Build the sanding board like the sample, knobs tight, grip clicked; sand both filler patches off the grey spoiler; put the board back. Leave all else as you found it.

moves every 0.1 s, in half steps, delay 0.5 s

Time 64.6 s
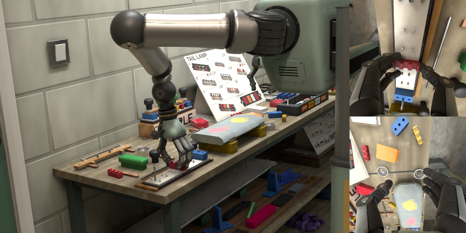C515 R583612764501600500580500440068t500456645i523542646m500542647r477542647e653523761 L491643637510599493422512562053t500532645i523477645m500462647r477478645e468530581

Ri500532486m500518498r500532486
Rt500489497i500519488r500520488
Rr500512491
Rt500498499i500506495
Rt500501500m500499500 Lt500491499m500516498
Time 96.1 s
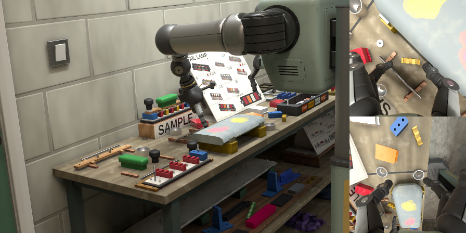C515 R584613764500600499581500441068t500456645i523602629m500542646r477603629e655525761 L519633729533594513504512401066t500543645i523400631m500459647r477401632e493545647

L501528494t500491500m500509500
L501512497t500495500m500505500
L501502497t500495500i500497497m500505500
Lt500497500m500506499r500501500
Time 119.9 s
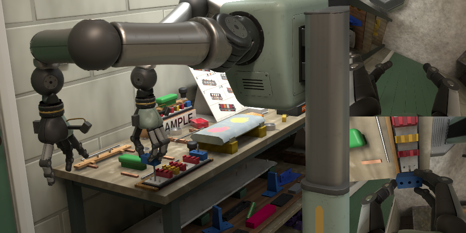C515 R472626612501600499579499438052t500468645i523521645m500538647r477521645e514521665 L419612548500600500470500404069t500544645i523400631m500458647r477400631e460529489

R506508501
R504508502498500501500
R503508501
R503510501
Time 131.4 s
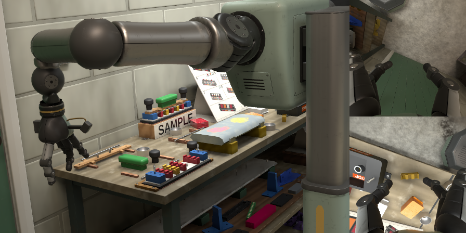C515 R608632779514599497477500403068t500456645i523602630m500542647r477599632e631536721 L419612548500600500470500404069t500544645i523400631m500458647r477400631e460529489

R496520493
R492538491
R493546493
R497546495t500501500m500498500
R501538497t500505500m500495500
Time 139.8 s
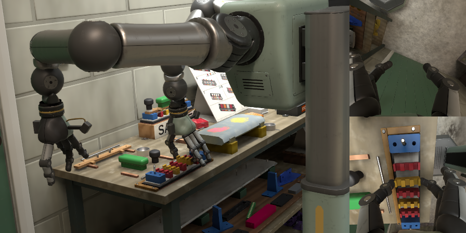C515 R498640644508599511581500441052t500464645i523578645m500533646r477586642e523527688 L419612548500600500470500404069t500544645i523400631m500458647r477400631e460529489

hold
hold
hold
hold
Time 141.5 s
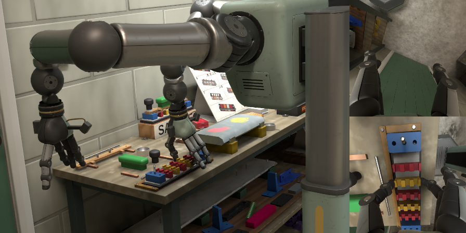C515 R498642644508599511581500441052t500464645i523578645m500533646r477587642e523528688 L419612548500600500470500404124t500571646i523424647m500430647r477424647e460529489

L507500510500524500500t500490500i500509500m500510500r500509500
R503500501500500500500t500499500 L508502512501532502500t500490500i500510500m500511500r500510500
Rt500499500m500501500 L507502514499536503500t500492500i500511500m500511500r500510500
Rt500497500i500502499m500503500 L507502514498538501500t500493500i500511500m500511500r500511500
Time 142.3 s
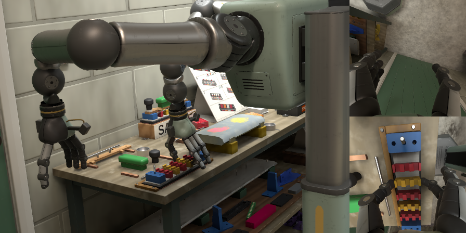C515 R498642644508599511580500440056t500462645i523578645m500535646r477586642e523528688 L420613550500600501454501411108t500564645i523437647m500439647r477438647e460529490

R501462502500504500500i500510493r500508494 L509502513500538500500t500491500i500511500m500512500r500511500
R499464506497510499500i500509493r500508494 L507502514501538502500t500490500i500512500m500512500r500512500
R498472508496516498500 L507502514501538502500t500490500i500512500m500512500r500512500
R498482511496522498500 L507502514500536500500t500490500i500512500m500512500r500512500
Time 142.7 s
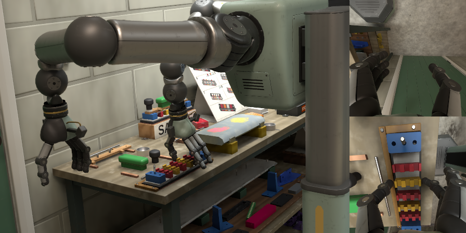C515 R498642644508599511580500441066t500457645i523585642m500541646r477590639e523528688 L421614553500600500431500428088t500557646i523451647m500452647r477451647e458528492

R496490512494526499500 L507502514500536500500t500491500i500512500m500512500r500512500
R496496512494528499500i500501499 L507504514501538502500t500490499i500512499m500512499r500512499
R497500514494528499500 L507502514499538503500t500489499i500506499m500506499r500506499
R496500512496528501500 L508502512498536501500t500488500i500506500m500505500r500506500
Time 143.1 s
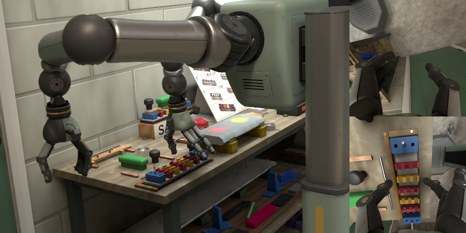C515 R498634644509599509577499437067t500456645i523600631m500542646r477600631e526523691 L422615556500600501412500453063t500547646i523466647m500467647r477465647e457526494

R496500512496528501500 L508502512500536500500t500488500r500504500
R497498514494530499500 L509504513501536502500t500488500
R495498515493532500500 L507502514501538502500t500498500
R495500515494532502500 L507502514500538500500t500494498i500504499m500504499r500504499
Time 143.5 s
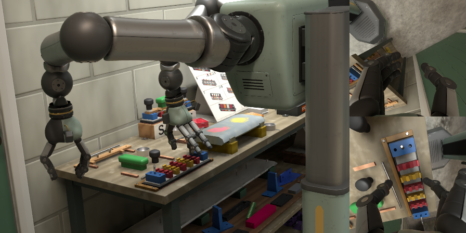C515 R497633646512599504566496425067t500456645i523602630m500542646r477602630e528524694 L423616559500600501403500476042t500538646i523478647m500479647r477478647e456526495

R497500517494532502500e520508523 L507502514500536500500t500497500i500501500m500501500r500501500
R497500517494534502500e521508522 L508504512500536500500t500495500
R495500515494536502500e523510523 L508502512501538502500t500496500i500499500m500499500r500499500
R495498515492536503500 L508502512501536502500t500496498i500502499m500502499r500502499
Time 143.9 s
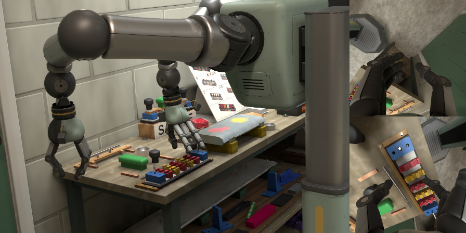C515 R496633649512599498548492412067t500456645i523603629m500542646r477602629e531526699 L424617562500600500400500503024t500525645i523483647m500483647r477483647e454525498

R495496518493536504500 L506500513501534502500t500498500i500499500m500499500r500499500
R498502516495536503500 L508504512500530500500
R497500517493536504500 L505500511500524500500
R495498515493536504500 L504500507498516501500
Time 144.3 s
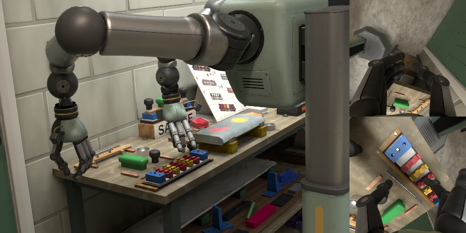C515 R494633652510599491524488404067t500456645i523603629m500542646r477602629e536528704 L424618565500600500405500531018t500521645i523485647m500485647r477485646e453523500

R497498517495536503500 L504498502498508501500
R498500516496536505500
R495500515494538506500
R497500514494536506500
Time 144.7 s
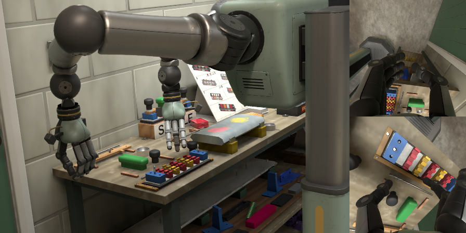C515 R492633655505599484498484401067t500456645i523603629m500542646r477602629e542532709 L425619567500600501416500554015t500518644i523485646m500485646r477485646e452523502

R498498516496534505500
R497498514496530505500e522504512 Le498500504
R498500508496524505500
R500500507499516503500
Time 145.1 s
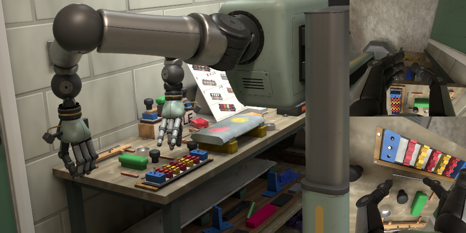C515 R491633659497598480472480406067t500456645i523603629m500542646r477602629e549535714 L425620568500600500421500561016t500518645i523484647m500484646r477484646e451522504

hold
hold
hold
hold
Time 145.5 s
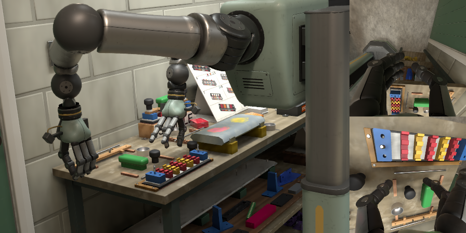C515 R489633661488597478450475417067t500456645i523603629m500542646r477602629e555537718 L425620568500600500421500561016t500518645i523484647m500484647r477484646e451522504

hold
hold
R504514499
R503530498498502501500
R505540497
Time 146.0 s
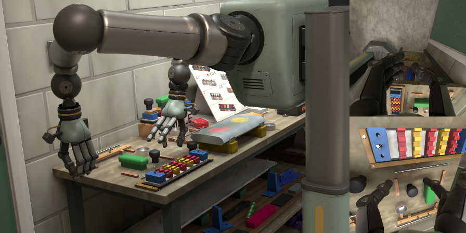C515 R489634662485597479444475421067t500456645i523603629m500542646r477602629e556538719 L425620568500600500420500561016t500518645i523484647m500484647r477484646e451522503

R506540498
R503534498
R502524496
R498512494
R495502489
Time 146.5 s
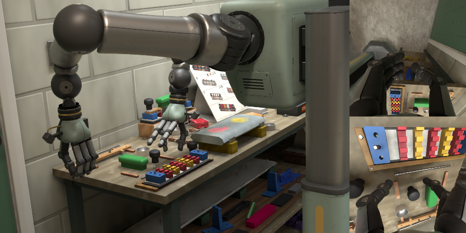C515 R489639662485597479444474422067t500456645i523603629m500542646r477602629e556542718 L425620568500600500420500561016t500518645i523484647m500484647r477484646e451522503

R486500478
R479500468
R475500462e460502476
R474500460e459500474
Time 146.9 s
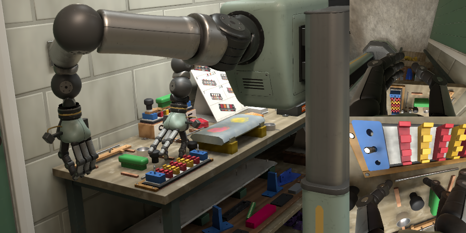C515 R489645661485597479444474422067t500456645i523603629m500542646r477602629e555545718 L425620568500600500421500561016t500518645i523484647m500484647r477484646e451522503

R472498456
R472498456t500501501
R471500459
R471500459
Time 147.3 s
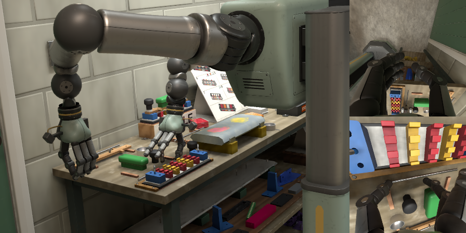C515 R485645656485597479444474422068t500456645i523603629m500542646r477602629e551546715 L426620568500600500420500561016t500518645i523484647m500484647r477484646e451522503

R472500456
R470500458
R471500459
R473500458e467502464
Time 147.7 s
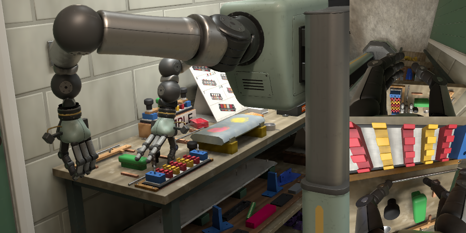C515 R479645647485597479443474422068t500456645i523603629m500542646r477602629e542546709 L425620568500600500420500561016t500518645i523484647m500484647r477484646e451523503

R477500465
R484498475
R495486489t500502499
R504470502
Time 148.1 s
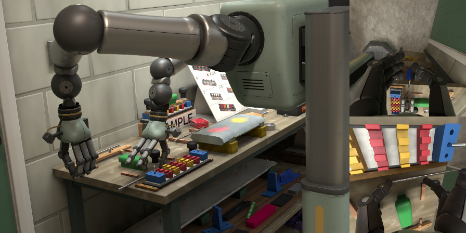C515 R472645638485597479443474422068t500456645i523603629m500542646r477602629e534548702 L425620568500600500420500561016t500518645i523484647m500484647r477484646e451523503

R508454509t500500499
R508444509t500499500
R510444508
R507452507
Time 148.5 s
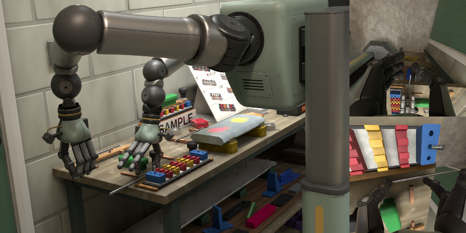C515 R467644631485597479443474422068t500456645i523603629m500542646r477602629e528548695 L425620568500600500420500561016t500518645i523484647m500484647r477484646e451523504

R505472504
hold
hold
hold
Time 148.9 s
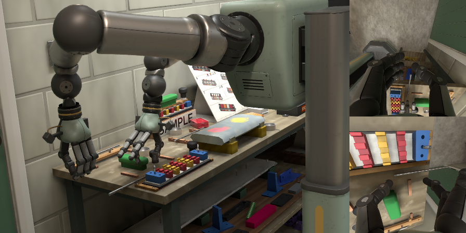C515 R468635632485597479444474422067t500457645i523603629m500542646r477602629e530544697 L426620568500600500421500561016t500518645i523484647m500484647r477484646e451523504

hold
hold
Rt500498501i500499501m500502501r500499501
Rt500490502i500492506m500510502r500492506
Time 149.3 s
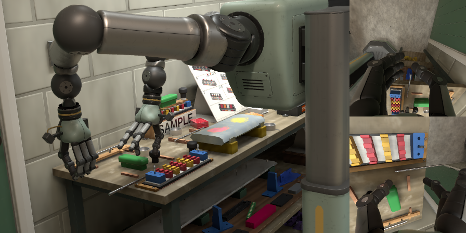C515 R469630633485597479444474422067t500456645i523603629m500542646r477602629e531540699 L425620568500600500420500561016t500518645i523484647m500484647r477484646e451523503

Rt500480502i500482512m500521502r500482512
Rt500476501i500477515m500523501r500476515
Rt500478499i500479511m500522498r500479511
Ri500486507m500514498
Rt500490498
Rt500495498r500498501
Rt500497499
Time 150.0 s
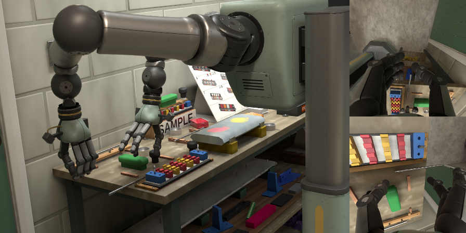C515 R469630633485597479444474422094t500444647i523591637m500556649r477591638e531540699 L425620568500600500420500561016t500518645i523484647m500484647r477484646e451523503

R507498507500498500500t500503500i500496501m500496500r500495501 L504500502
R510498520500492500500t500506500i500493500m500493500r500492500e507490510 L507502507
R517498537501486497500t500510500i500490500m500490500r500489500 L510504512
R522498552502478496500t500510499i500490499m500490499r500489499 L514506517
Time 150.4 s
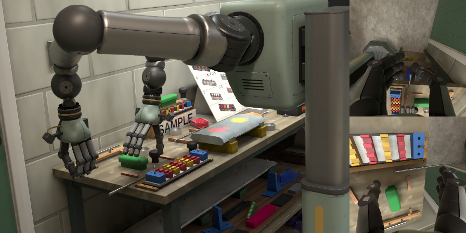C515 R469630633485597479444474422126t500426646i523574646m500574647r477575646e531540699 L425620568500600500420500561016t500518645i523484647m500484647r477484646e451523503

R528498565502474496500t500509500i500490500m500490500r500489500 L515508523
R530498571504472495500t500507500i500489500m500490500r500489500 L519510528e486506523
R531498573504470495500t500506500i500489500m500489500r500489500 L521512532e485514524
R530498571504470495500t500506500i500489500m500489500r500489500 L522516533e484510530
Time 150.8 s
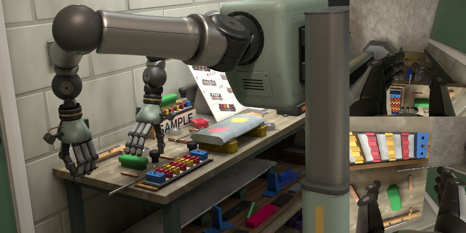C515 R470630636486597478447474419121t500430646i523569647m500569647r477568647e532539700 L426620569500600500420500561016t500518645i523484647m500484647r477484646e451522504

R532496570504470495500t500507499i500489500m500489500r500489500 L523516535e483508533
R533498572504470495500t500508499i500489500m500489500r500489500 L524516537500502500500e483502540
R531498573506470494500t500509499i500488500m500489500r500488500 L524516537
R533498572506472494500t500509500i500488500m500489500r500488500 L524516537
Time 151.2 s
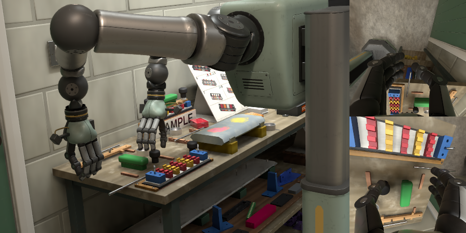C515 R475630650494597478463478410099t500439646i523556647m500556647r477554647e537536706 L429623575500600500421500561016t500518645i523484647m500484647r477484646e448522508

R531496573505472497500t500510500i500488500m500488500r500488500 L523514535
R532498570505470497500t500510500i500488500m500488500r500488500e509478503 L523516535
R532498570507470496500t500510500i500488500m500488500r500488500e509476503 L522516538
R530498571507470496500t500510500i500488500m500488500r500488500e509482503 L522516538
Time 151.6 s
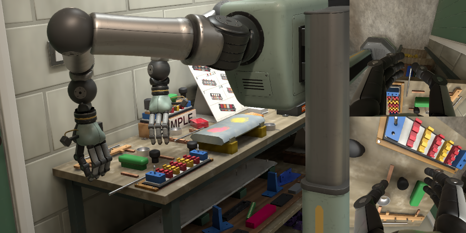C515 R482630666502598480483481403078t500447645i523543647m500543647r477541647e543532710 L434627583500600500421500561016t500518645i523484647m500484647r477484646e445524515

R531498573507470496500t500511500i500489500m500488500r500494500e509484503 L522516538501502502500
R532498570506472498500t500512500i500494500m500494500r500495500e509484503 L523516535e491520537
R532498570506472498500t500512500i500496500m500495500r500496500 L522514533e491524534
R533498569508470497500t500512500 L520514530e492518536
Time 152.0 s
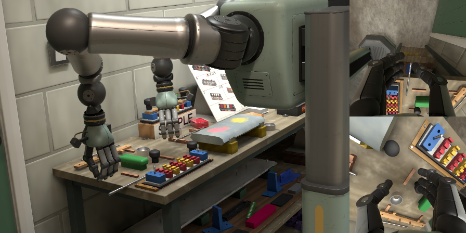C515 R488629681509598485504485401054t500457645i523529647m500529647r477527647e547527712 L438631590500600500421500561016t500518645i523484647m500484647r477484646e442524523

R532496570508470497500t500509500r500499500 L519512528
R533498572506470498500t500504499i500497499m500497499r500497499 L518512527
R533500572506472498500t500501500i500499500m500500499r500499500 L514508522
R533498572507472500500t500503500 L512506518500502500500
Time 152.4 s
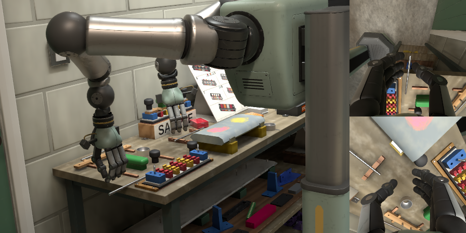C515 R494629697513599492526488404031t500469645i523518647m500518647r477519647e550523714 L443635599500600500422500562016t500518645i523484647m500484647r477484646e440527532

R532496570507470500500t500503500i500499500m500499500r500499500e522502512 L512506514
R533496572507470500500t500509497i500496498m500496499r500496499e526508514 L509504511
R532500567507472500500t500502500i500501500m500500501r500501500e527514516 L504502507
R532502567508472502500t500501500e530514516
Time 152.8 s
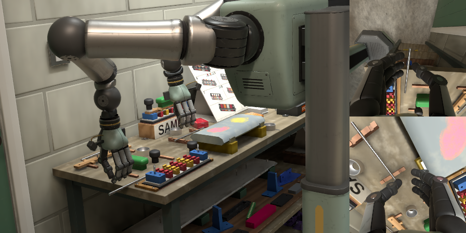C515 R500629713516599499546492412019t500478645i523516647m500515647r477516646e554520715 L446638605500600500422500562016t500518645i523484647m500484647r477484646e438529539

R530506564507474500500m500502501e525512512 L502498499
R526510557507476500500i500501500e521512510
R519514540506482501500e517522511
R513520523503490501500e507524507
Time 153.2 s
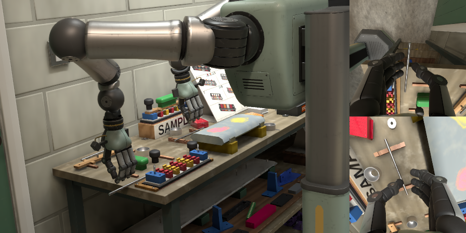C515 R507629729515599507564496424013t500483644i523514646m500514646r477514646e560520718 L448639608500600500422500563016t500518645i523484647m500484647r477484646e438531543

R507516510e499520503
R501506502
hold
hold
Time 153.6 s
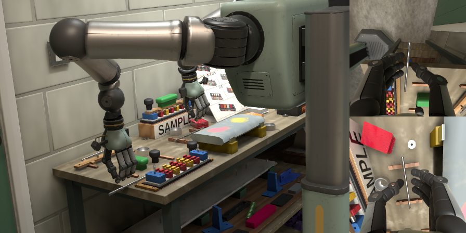C515 R512631743513598514578499437015t500482644i523516647m500515647r477516646e566522721 L448639608500600500422500563016t500518645i523484647m500484647r477484646e438531543

hold
hold
hold
R501498497 L502500499
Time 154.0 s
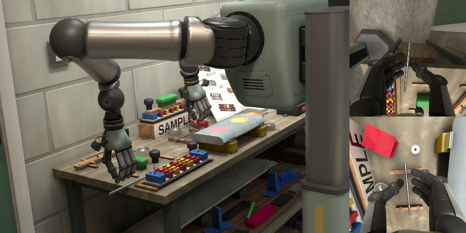C515 R513634745512598515579500439015t500482644i523516646m500515647r477516646e568525723 L448639608500600500422500563016t500518645i523484647m500484647r477484646e438531543

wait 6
L501514497
L501528497
L501534497
L500532500500502500500
L502528499
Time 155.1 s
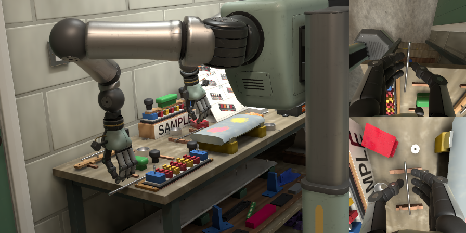C515 R513633745512598515579500439015t500482644i523516646m500515647r477516646e568525723 L448639608500600500422500563016t500518645i523484647m500484647r477484646e438531544

L502524499500500500500t500499500i500502500m500502500r500501500
L503514498t500495500i500505500m500505500r500504500
L502504499
Lt500495500i500505500m500505500r500504500
